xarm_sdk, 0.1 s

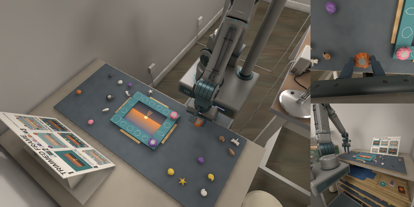R 362 97 86, 0 1 -100, 12 -99 -1, 40. Base. Camera 817 228 864, -45 -37 -82, -59 81 -4
arm.set_servo_cartesian([362.1, 96.7, 86.2, -179.3, -0.3, 7.1])
arm.set_gripper_position(311)
base.move(0.0, 0.0, 0.0)

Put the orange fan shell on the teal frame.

arm.set_servo_cartesian([387.8, 48.0, 93.2, -179.3, -0.3, -4.4])
arm.set_gripper_position(236)
